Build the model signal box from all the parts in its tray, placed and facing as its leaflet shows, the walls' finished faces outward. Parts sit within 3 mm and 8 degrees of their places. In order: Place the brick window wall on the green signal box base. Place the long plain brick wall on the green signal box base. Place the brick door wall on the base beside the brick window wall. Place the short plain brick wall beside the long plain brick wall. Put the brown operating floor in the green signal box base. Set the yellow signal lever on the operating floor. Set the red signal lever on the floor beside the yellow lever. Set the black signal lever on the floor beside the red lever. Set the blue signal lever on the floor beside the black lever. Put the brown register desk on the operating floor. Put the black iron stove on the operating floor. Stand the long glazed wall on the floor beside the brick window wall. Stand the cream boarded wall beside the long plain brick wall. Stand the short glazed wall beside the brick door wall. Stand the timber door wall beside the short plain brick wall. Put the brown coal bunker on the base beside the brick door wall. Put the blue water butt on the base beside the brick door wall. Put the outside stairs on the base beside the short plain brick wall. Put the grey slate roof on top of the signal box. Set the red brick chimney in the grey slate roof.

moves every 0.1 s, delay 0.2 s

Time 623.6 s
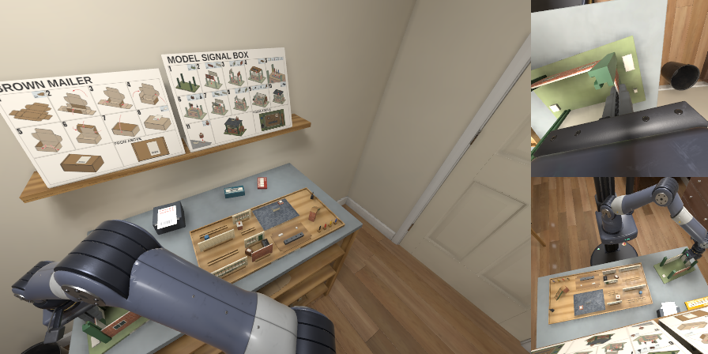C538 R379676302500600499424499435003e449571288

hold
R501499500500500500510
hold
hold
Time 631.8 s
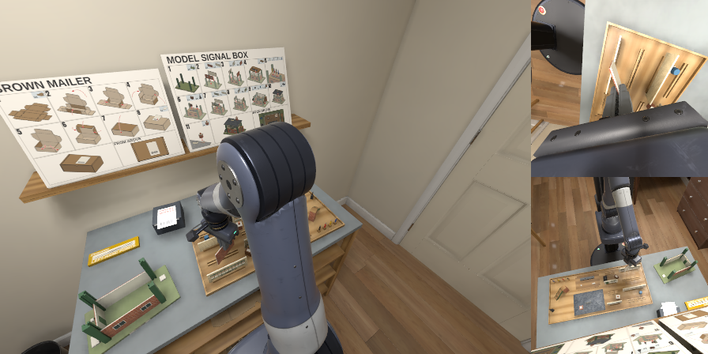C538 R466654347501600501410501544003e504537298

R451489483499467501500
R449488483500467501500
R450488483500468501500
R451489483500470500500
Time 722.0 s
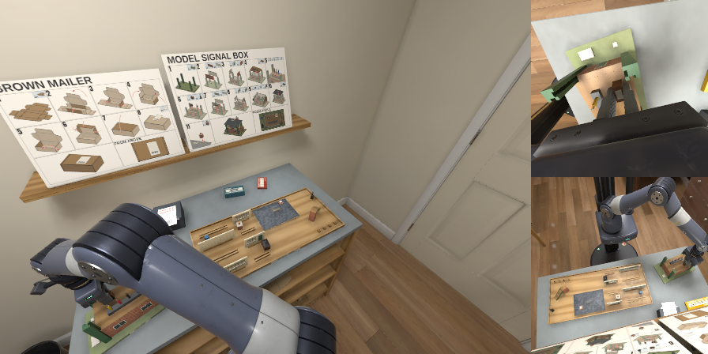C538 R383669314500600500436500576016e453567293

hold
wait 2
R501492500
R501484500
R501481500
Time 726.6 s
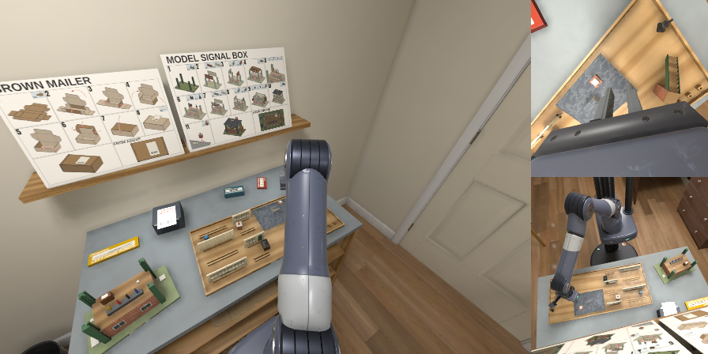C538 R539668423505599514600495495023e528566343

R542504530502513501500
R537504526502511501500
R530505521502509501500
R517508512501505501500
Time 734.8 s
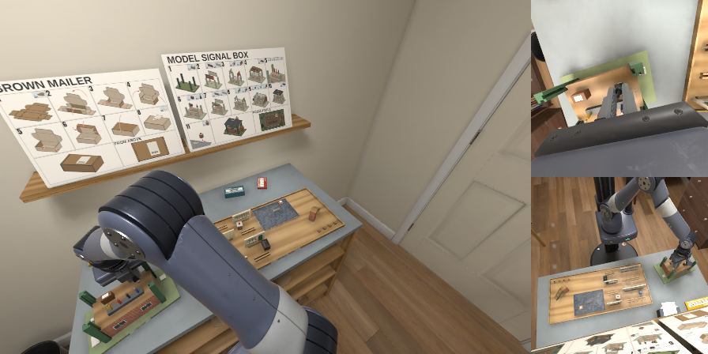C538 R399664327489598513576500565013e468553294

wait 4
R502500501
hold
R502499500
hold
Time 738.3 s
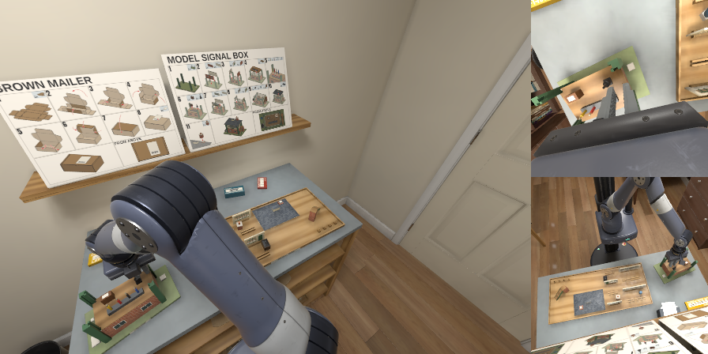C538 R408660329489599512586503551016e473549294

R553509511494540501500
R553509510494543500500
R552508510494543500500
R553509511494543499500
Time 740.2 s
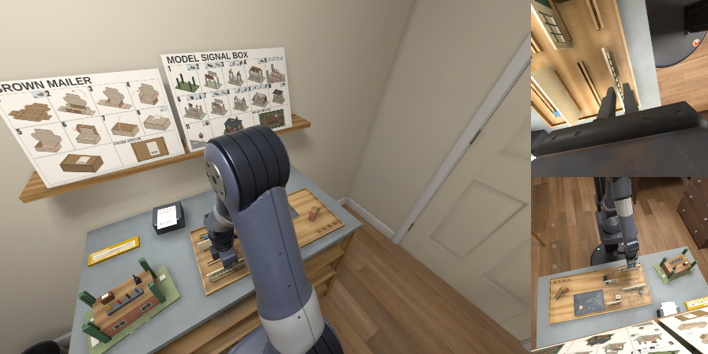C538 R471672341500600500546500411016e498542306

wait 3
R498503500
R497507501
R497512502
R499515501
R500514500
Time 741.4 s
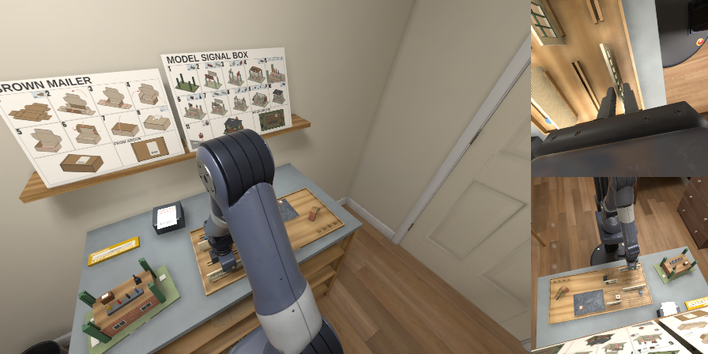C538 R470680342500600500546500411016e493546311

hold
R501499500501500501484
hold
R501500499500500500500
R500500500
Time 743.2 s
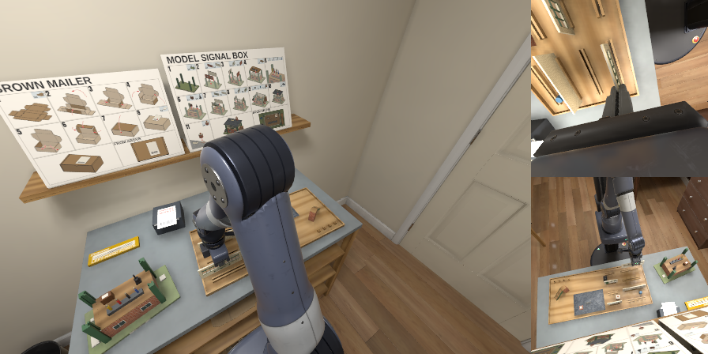C538 R464665339500600501547501412003e498540301

R458479477499495500500
R457479477499495501500
R457479477499495501500
R458478477500495500500
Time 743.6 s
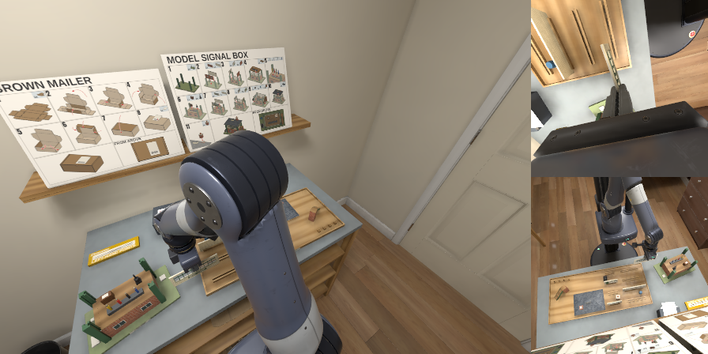C538 R446655329500600500553500415003e496538293

R457478477500495500500
R458479477500496501500
R458479477499496501500
R459479477499496500500
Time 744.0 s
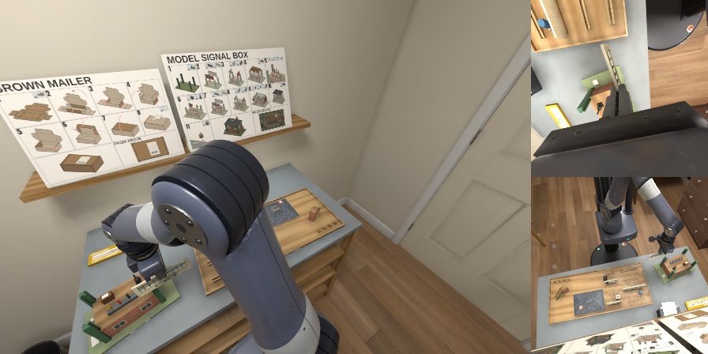C538 R427646319500600501559500419003e490539289

R461483479500496500500
R465490481500496500500
R473504485
R483516490
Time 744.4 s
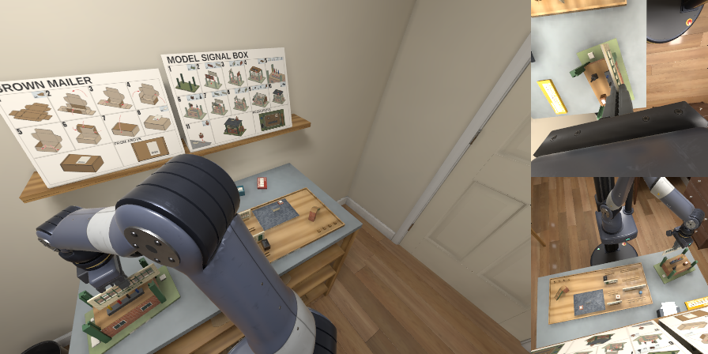C538 R409638310501600500563500423003e483542286

R492519495
R498515498
R501509500500500501500
R501504500
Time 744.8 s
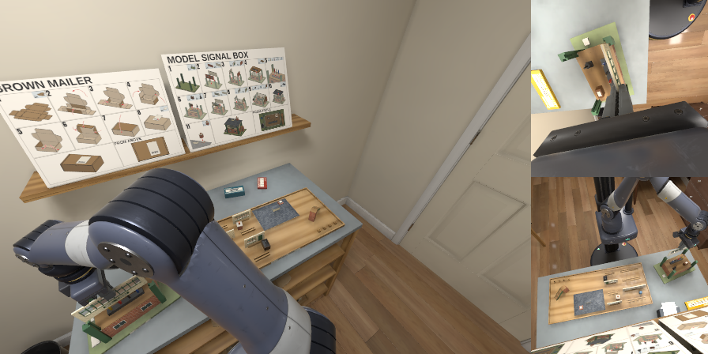C538 R402644306501600500564500424003e475546286

hold
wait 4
R502499501
hold
hold
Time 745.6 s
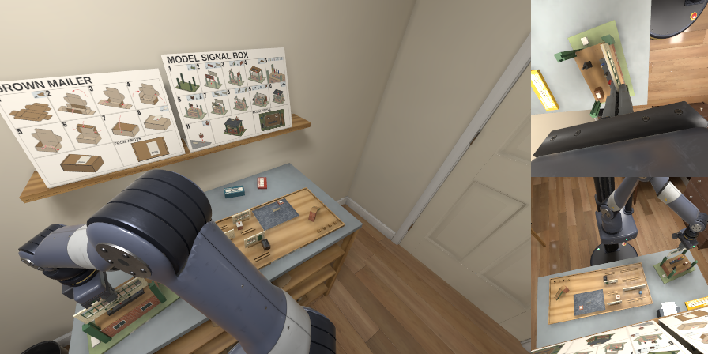C538 R402646306500600500565500424003e474547286

hold
R501499499501500498500
R501500499503500497500
R501503499
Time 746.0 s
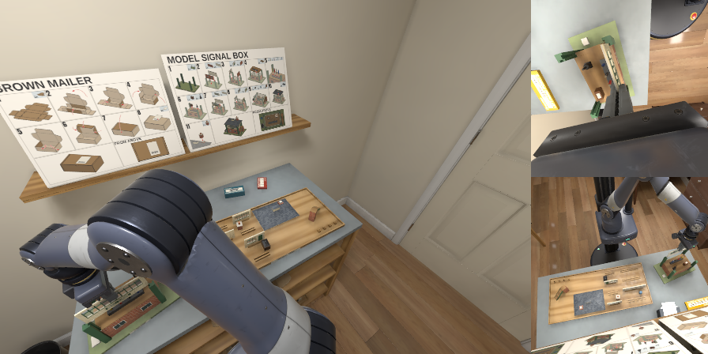C538 R402646306500600500564500424003e474547286

R501505499
R500503499
R499501499
R500502499498500502500
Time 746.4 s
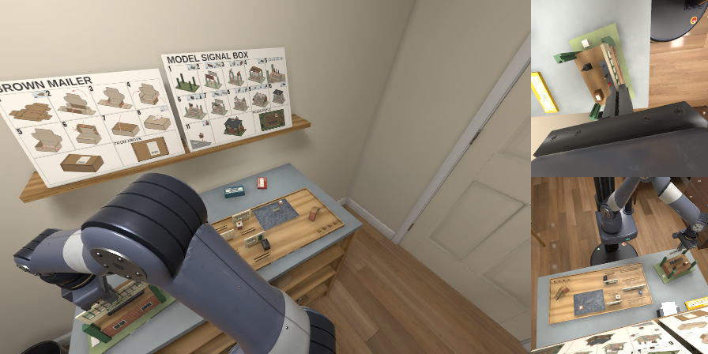C538 R402648305503600503564500424003e473548285

R502504500497500504500
R502506501
R502508501499500501500
R502511500
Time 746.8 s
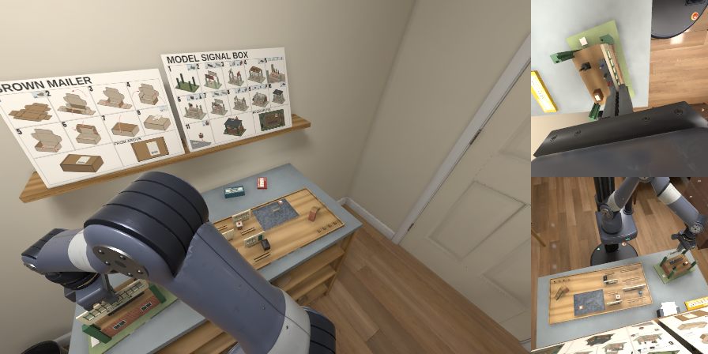C538 R402649305500600500565501424003e473548286

R502512500
R502516500
R501520500
R501518500
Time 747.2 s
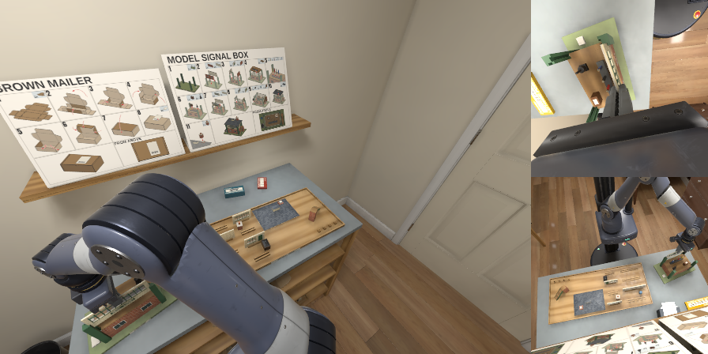C538 R402654306499600500565500424003e471549287

R501512500
R501506500
hold
R502500500
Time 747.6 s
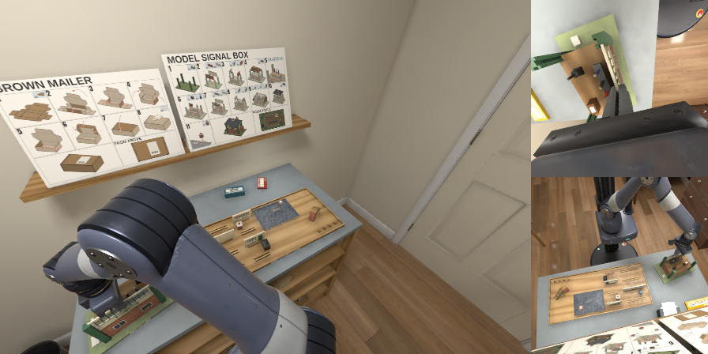C538 R402661306500600500564500424003e468551288

hold
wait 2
R501500500500500500510
hold
hold
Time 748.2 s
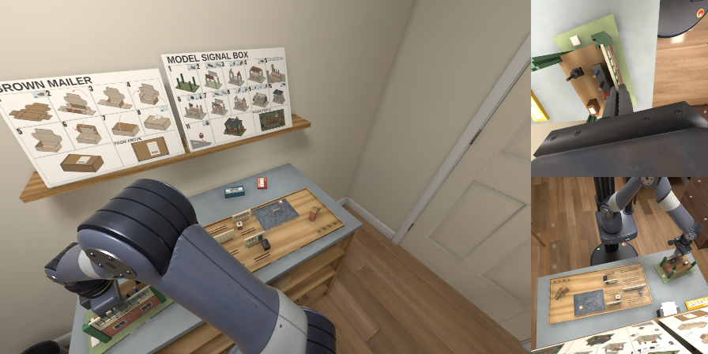C538 R402662306500600500565500424003e468552288

hold
hold
hold
R501492500
R501485500
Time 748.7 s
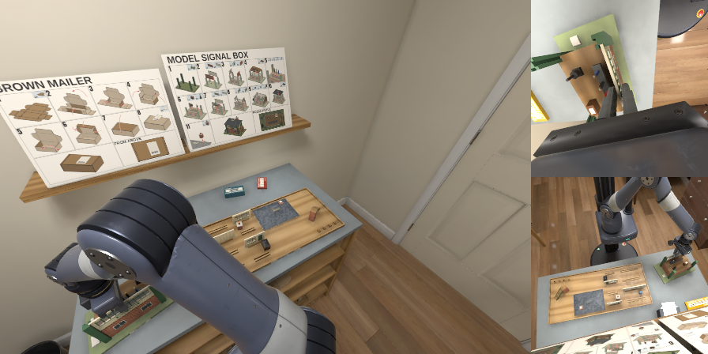C538 R402662306500600500565500424013e467552288

R501482500
R501484500
R503482502
R506482506500500500503
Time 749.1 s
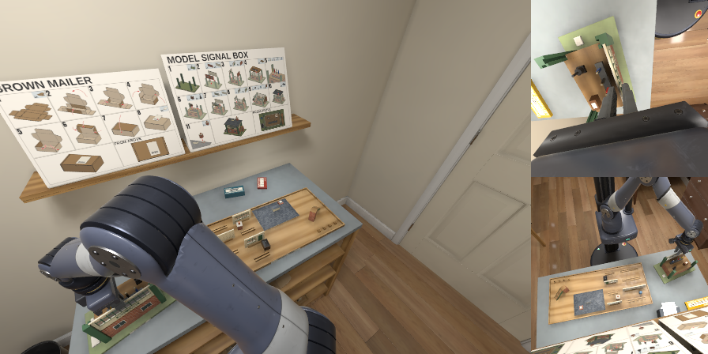C538 R402656306500600500565500424013e470550287

R512488515500501500500
R518497524500502500500
R525505533500503500500
R530509539500503500500
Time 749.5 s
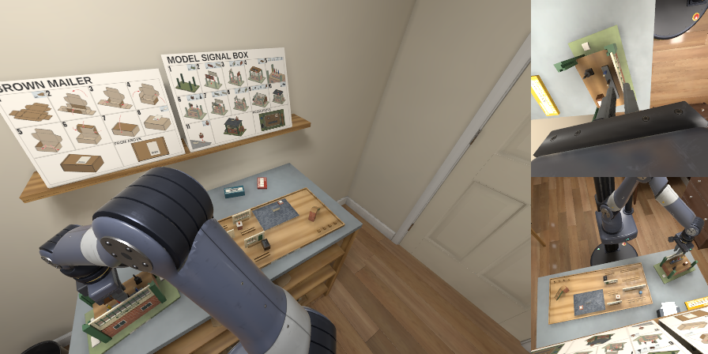C538 R406651310499600500564500423016e474547288

R533511542500504500500
R533512543500504500500
R532512542500504500500
R532512541500505499500
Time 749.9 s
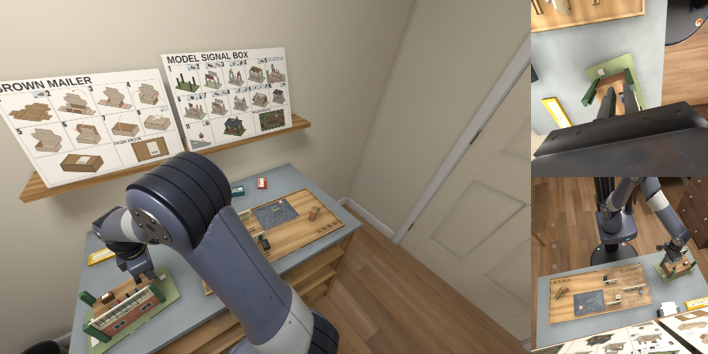C538 R418655327499600499560500420016e479546294

R533512541501505499500
R533512542501504500500
R532511542501504500500
R532511542500505500500
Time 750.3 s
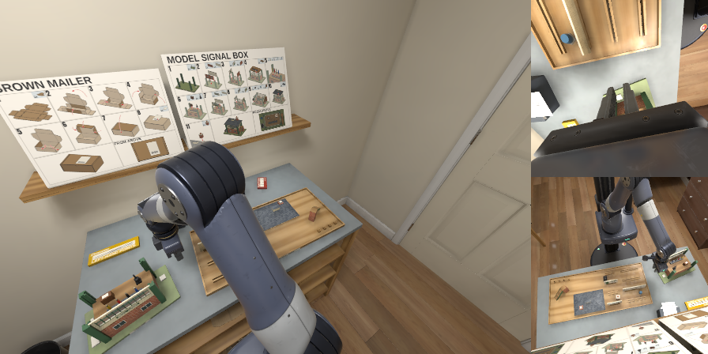C538 R432660345500600500554500416016e482547303

R531511541500504500500
R531512540501503500500
R527511535501503499500
R521510527
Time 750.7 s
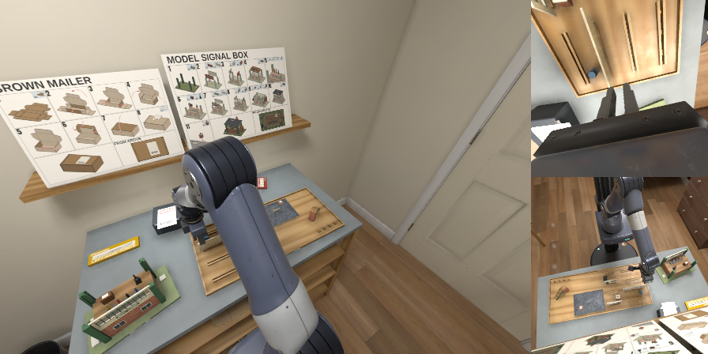C538 R446666363500600499549500413016e486550314

R513511516500501500500
R506512507
R502508502
R501503500
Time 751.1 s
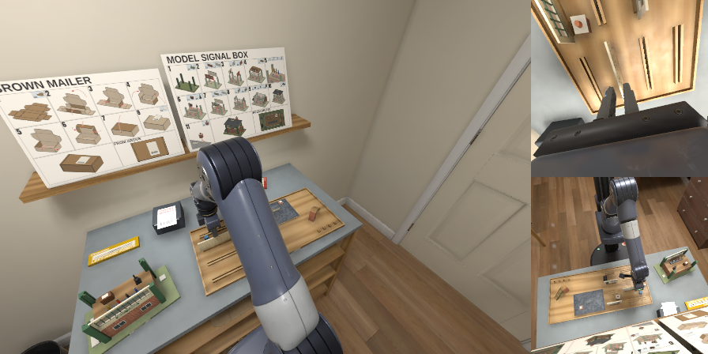C538 R454671373500600499546499411016e488554321

hold
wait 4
R500500499
hold
hold
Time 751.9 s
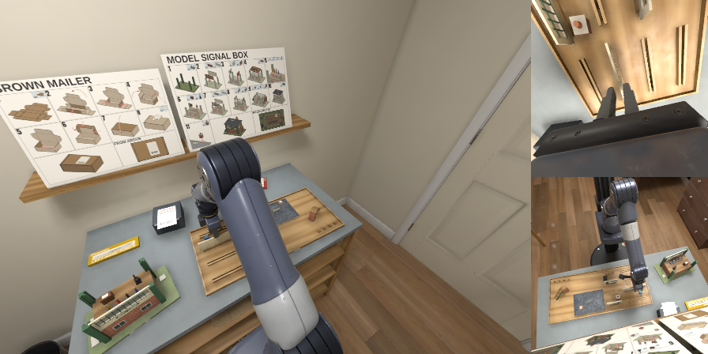C538 R454672373500600500546500411016e488555323

R501499499
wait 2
R501503499
R502506499501500501500
R502511500
R501513500
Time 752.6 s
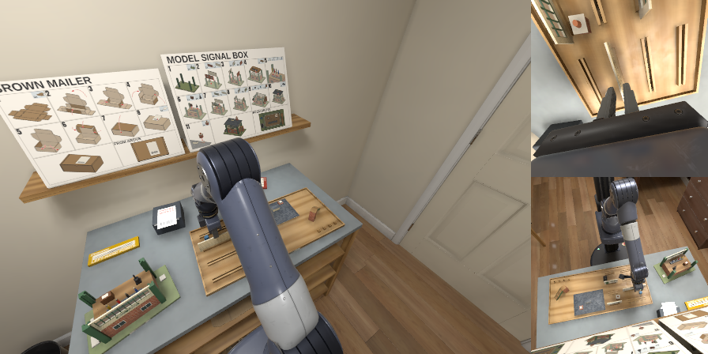C538 R454673373500600500546500411016e487555323

R501512500
R501509499
hold
hold
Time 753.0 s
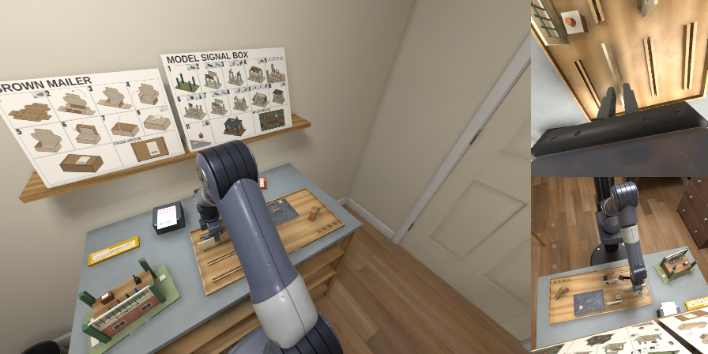C538 R454678373499600500546501411016e486558325

hold
R501500500500500500484
hold
hold
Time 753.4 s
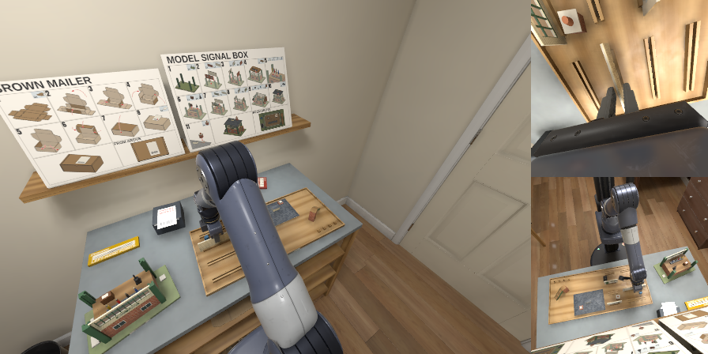C538 R454680373499600500546501411016e486558325

hold
hold
hold
R501492499
R501485499
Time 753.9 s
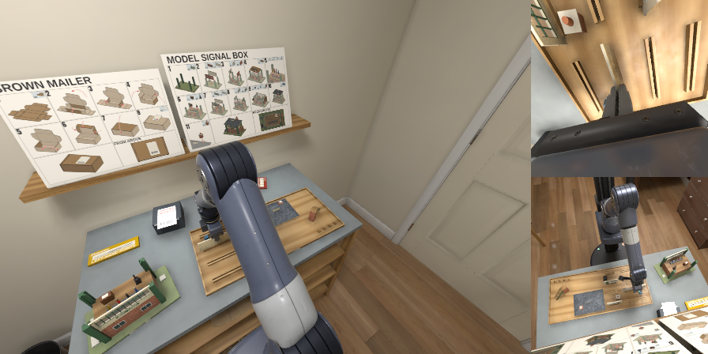C538 R454680373499600500546501411003e486558326

R501483499
R500484500
R499479499
R496473497
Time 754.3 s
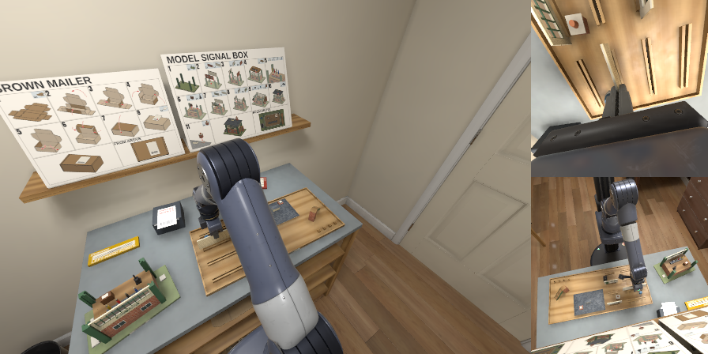C538 R454674373499600500546501411003e487556323

R491470492
R487471489
R488478490500495500500
R490487492499487500500
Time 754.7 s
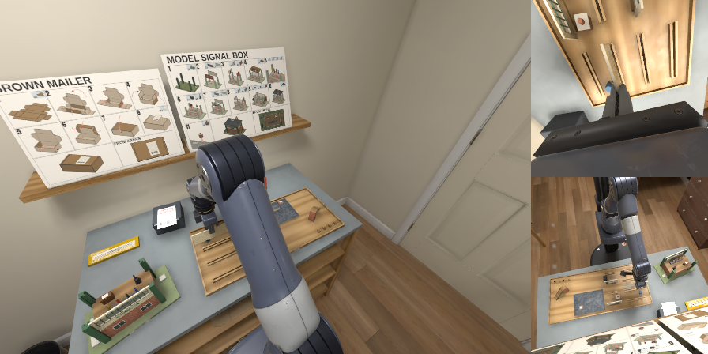C538 R451663371499600501546501411003e489551318

R488491491499477500500
R484491488500468500500
R479491483500462500500
R475491480500459500500
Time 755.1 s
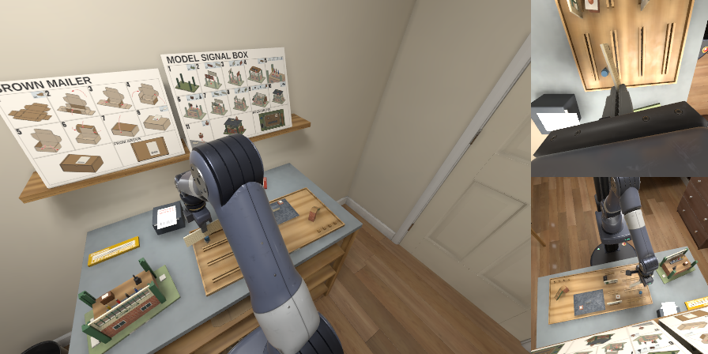C538 R445657367499600500567500426003e489549314

R473491479500458500500
R472490479500457500500
R474491480500457500500
R475491481500456501500
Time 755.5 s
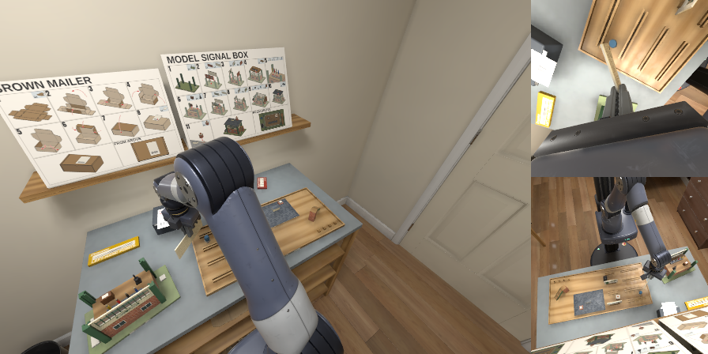C538 R434653359500600500598500478003e485548310

R476491482499457500500
R476491481499457500500
R476492481500457500500
R476492481500457501500
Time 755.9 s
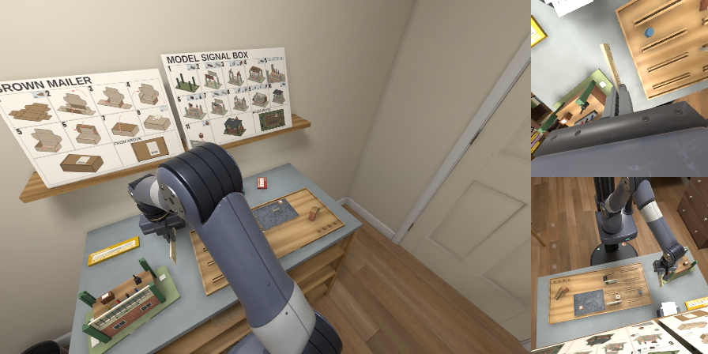C538 R422650351500600500591500542003e481549306

R476492482500458500500
R475492482500457500500
R474491481500457500500
R474490480499457500500
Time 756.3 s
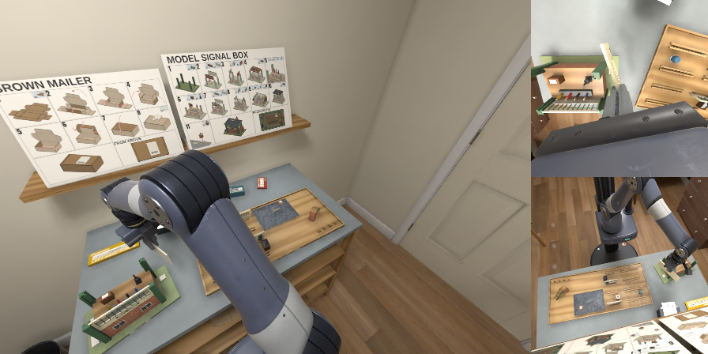C538 R411647343500600500547500588003e476550302

R472490478499456500500
R471490478500457500500
R474491480500463500500
R477492482500468501500
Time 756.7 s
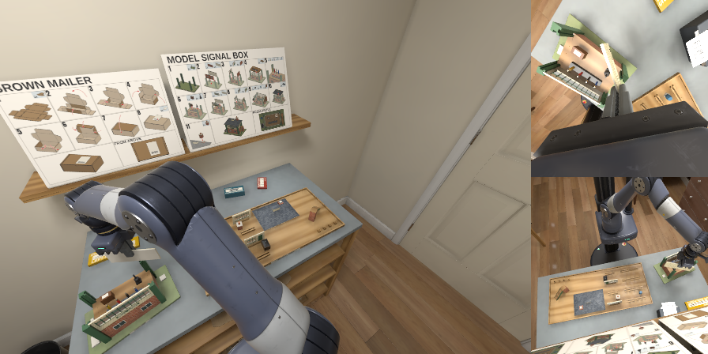C538 R399643334500600500485500599003e470553299

R484495487500474501500
R488497491500478500500
R490502492500486500500
R490508492500494500500
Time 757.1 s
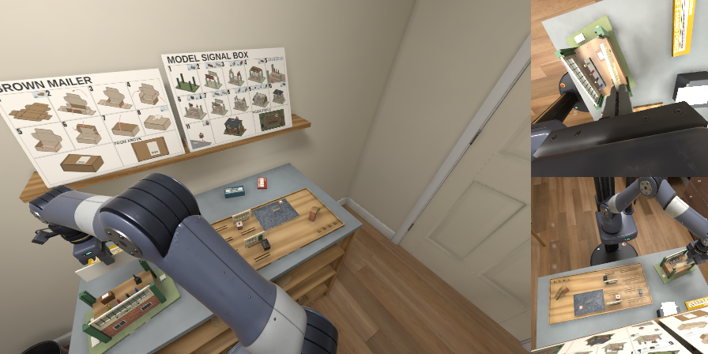C538 R390640327500600500443500582003e465556296

R493512493
R497513497
R500508499500500501500
R502503500
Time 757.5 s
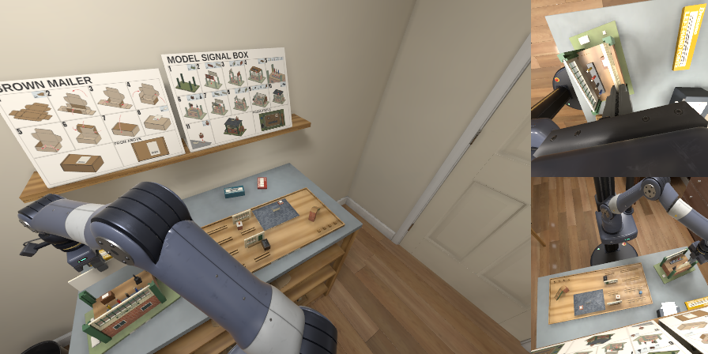C538 R386644324501600500435500576003e461559296

R502500500
hold
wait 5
R502499501499500501500
R503499501497500502500
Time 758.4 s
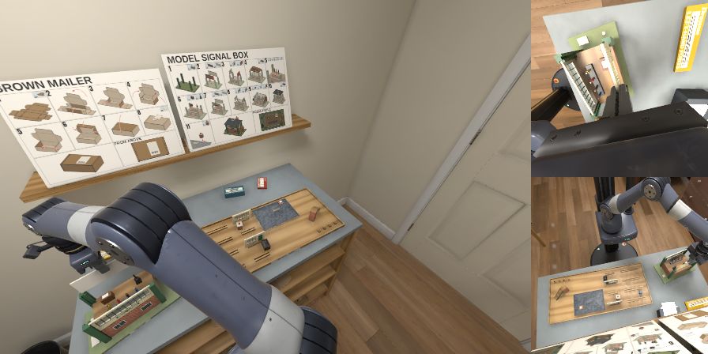C538 R386646324500600500435500576003e461560296

R503499501497500503500
R503500501
R502502500499500501500
R501504500
